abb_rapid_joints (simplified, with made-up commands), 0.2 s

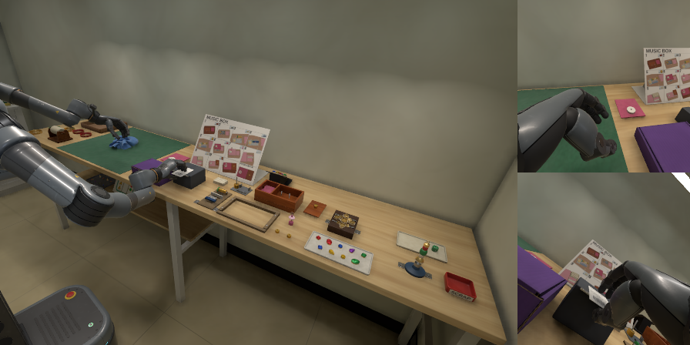R joints 20 58 -54 96 -60 -34 123, 629 -185 82, 71 12 -70, 69 11 72, 29, tips 17 24 124, 26 70 125, 6 70 125, -15 70 121. L joints 42 90 -66 125 27 -28 117, 581 210 172, 20 -57 -80, -95 -32 -2, 41, tips 17 -18 123, 26 -75 125, 6 -75 124, -15 -75 121. Torso joints 677. Base. Camera -16 -1135 670, 72 53 -45, 62 -78 7
T_ROB_R: MoveAbsJ [20.2,57.7,-54.3,96.3,-60.5,-34.2,123.2], v10, fine, tool0;
T_ROB_R: g_MoveTo 29.4;
T_ROB_R: Set_thumb [16.5,23.9,124.0];
T_ROB_R: Set_index [25.6,69.8,124.6];
T_ROB_R: Set_middle [5.6,69.7,124.8];
T_ROB_R: Set_ring [-14.7,70.4,120.8];
T_ROB_L: MoveAbsJ [42.4,89.8,-66.3,124.9,27.0,-28.4,116.7], v10, fine, tool0;
T_ROB_L: g_MoveTo 40.7;
T_ROB_L: Set_thumb [16.7,-18.1,123.4];
T_ROB_L: Set_index [26.1,-75.3,124.9];
T_ROB_L: Set_middle [5.6,-75.2,124.5];
T_ROB_L: Set_ring [-15.1,-74.9,121.2];
Set_torso [677.3];
Set_base [0.0,0.0,0.0];

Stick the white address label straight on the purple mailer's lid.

T_ROB_R: g_MoveTo 19.3;
T_ROB_R: Set_thumb [16.5,30.9,124.0];
T_ROB_R: Set_index [25.6,64.8,124.6];
T_ROB_R: Set_middle [5.6,64.7,124.8];
T_ROB_R: Set_ring [-14.7,65.4,120.8];
T_ROB_L: MoveAbsJ [42.5,89.7,-66.3,124.8,27.1,-28.4,116.7], v10, fine, tool0;
T_ROB_L: g_MoveTo 41.0;
T_ROB_L: Set_thumb [16.3,-18.0,123.4];
T_ROB_L: Set_index [26.4,-75.4,124.9];
T_ROB_L: Set_middle [5.6,-74.6,124.8];
T_ROB_L: Set_ring [-15.0,-75.0,121.2];
